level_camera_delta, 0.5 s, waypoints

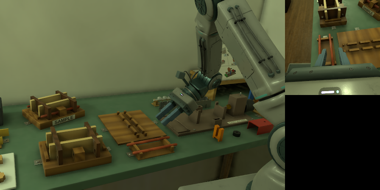R 101 415 849, -71 65 -28, -38 -2 93, 34. Base. Camera 1377, 3 36 93, 100 -8 0

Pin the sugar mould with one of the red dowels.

R505537502500493500500 B500500500
